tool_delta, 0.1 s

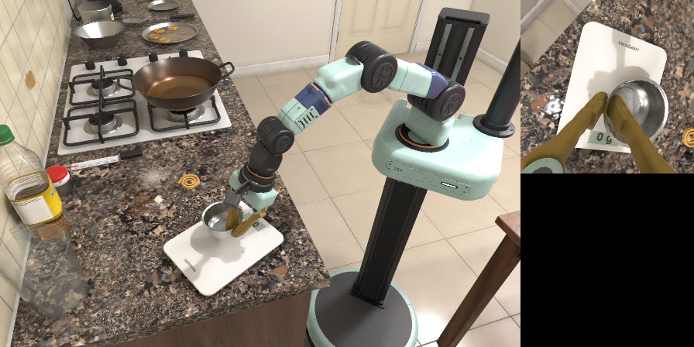R -52 602 515, -34 93 -15, -67 -13 73, 2. Camera 1593, 0 66 75, 100 0 0

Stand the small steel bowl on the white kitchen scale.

R502491512502501498498
